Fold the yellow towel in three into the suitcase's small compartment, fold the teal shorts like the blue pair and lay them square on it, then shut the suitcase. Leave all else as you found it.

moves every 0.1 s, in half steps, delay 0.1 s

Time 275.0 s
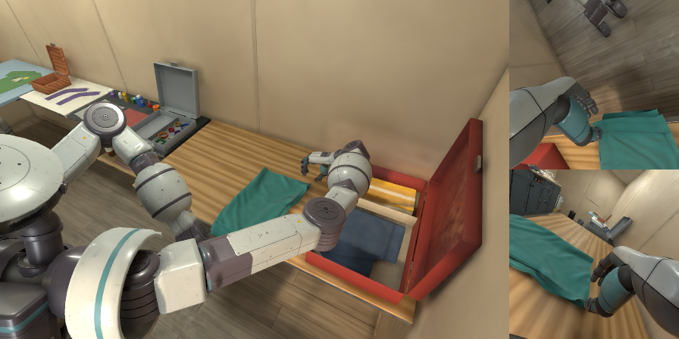C542 R554724489480597514422476557039t521528653i530588655m506588654e537660373 L462737406544553573496420560032t521468653i530416655m506416655e378616440

R501500499
hold
hold
hold
R482490500499510499500 L487496504492492488500t500501500i500499500m500499500e453536531
R466482501496520496500 L475492508486484478500e405578558
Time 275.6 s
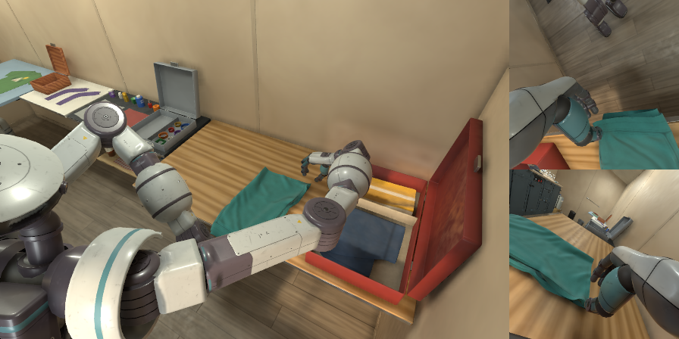C542 R553723489481597514423476559039t521528653i530588655m506588654e539659370 L462737406543553573493422562032t521468653i530416655m506416655e374618443

R458476498496522496500 L467490514485482474500t500502500i500499500m500499500e383598561
R456474499495522497500 L465490515486482475500t500501500e385602549
R458480498495524497500 L469492514486482475500t500501500i500499500m500499500
R462478499497524497500t500499500i500501500m500501500 L472492514486482475500t500501500
R462478496499522499500 L474492513486482475500i500499500m500499500
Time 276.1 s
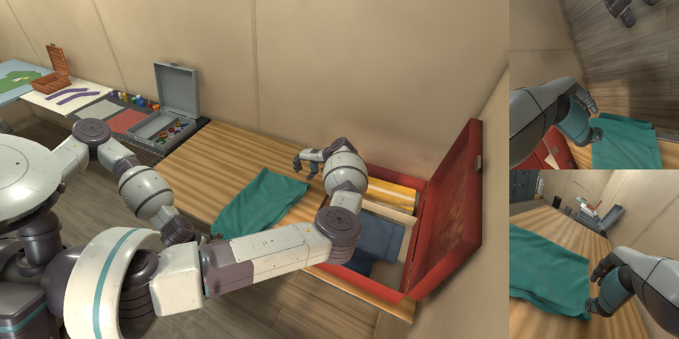C542 R543718488488599513436483575040t521528653i530588655m506588654e545653355 L454734409543553573467434568035t521469653i530415655m506414655e345641454

R460478498496522498500 L470492511486482475500t500501500
R457478500496522498500 L469492514485482474500t500502500i500498500m500499500
R457478500497522497500t500499500 L469492514485482474500t500501500i500499500
R460478501496522496500 L471492512486482475500t500502500i500499500m500498500
R462480499497522497500 L471492512486484475500
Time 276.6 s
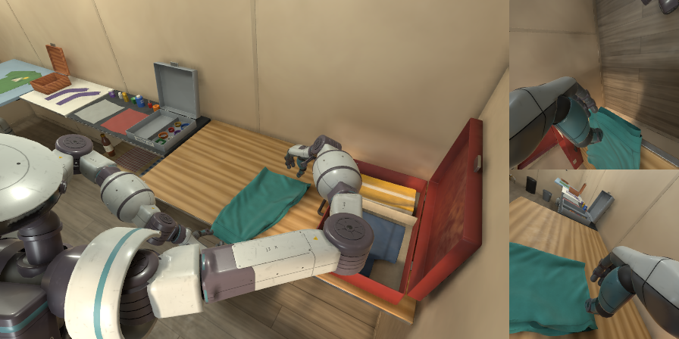C542 R532712488494599511453487587041t521527653i530589655m506589654e547648348 L446732412543554573441455568038t521471653i530413655m506413655e320660454

R458492492500520500500 L470496511486484475500i500499500
R451502487506518500500 L471498512487484477500
R448506487508518500500 L471500512487484477500t501501500i500498500m500499500
R450508486510518502500i500501500 L471502512487482477500e420568464
R447508486510516502500 L470502511487484477500t500502500m500499500
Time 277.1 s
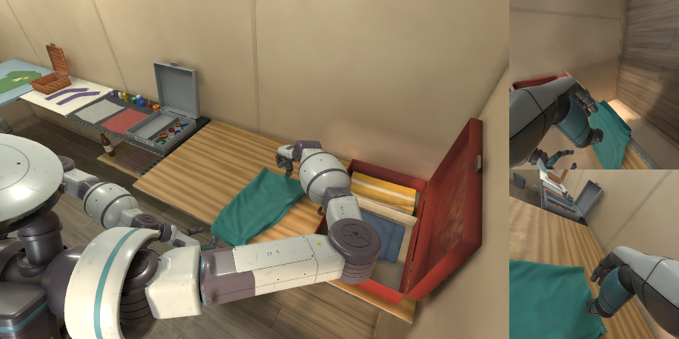C542 R518711485497599516471484594042t521527653i530589655m506589654e548647341 L437731415543554572422482560042t521473653i530411655m506411655e297678446

R450508486510516502500e502492482 L471500512487484477500
R448508487510518502500 L471500512487484477500i500499500m500499500
R447508486510518502500t500499500m500501500 L471500512487484477500t500501500
R447510486507518502500 L471502512487482477500t500501500i500499500m500498500
R450508486507518502500 L471502512489482475500
